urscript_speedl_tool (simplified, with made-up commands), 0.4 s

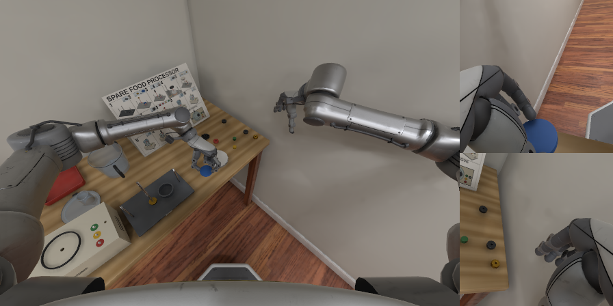R 202 442 508, 0 100 0, -20 0 98, 104, tips 9 -10 133, 25 112 135, 6 113 135, -11 113 131. L -97 607 382, -4 92 -40, -99 2 13, 28, tips 15 -20 123, 17 -79 124, 7 -49 68, -11 -47 60. Base. Head 0 52. Camera 685, 0 79 62, 100 0 0

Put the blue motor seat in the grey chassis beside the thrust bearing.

right: speedl(in_tool([0.001, 0.000, 0.000, 0.00, 0.00, 0.00]), a=5)
right: rq_move(0)
right: set_thumb([0.000, 0.000, 0.000])
right: set_index([0.000, 0.000, 0.000])
right: set_middle([0.000, 0.000, 0.000])
right: set_ring([0.000, 0.000, 0.000])
left: speedl(in_tool([0.136, 0.154, -0.103, 0.18, 0.01, -0.34]), a=5)
left: rq_move(225)
left: set_thumb([0.000, 0.000, 0.000])
left: set_index([0.000, 0.000, 0.000])
left: set_middle([0.000, 0.000, 0.000])
left: set_ring([0.000, 0.000, 0.000])
set_base([0.000, 0.000, 0.000])
set_head([0.00, 0.00])
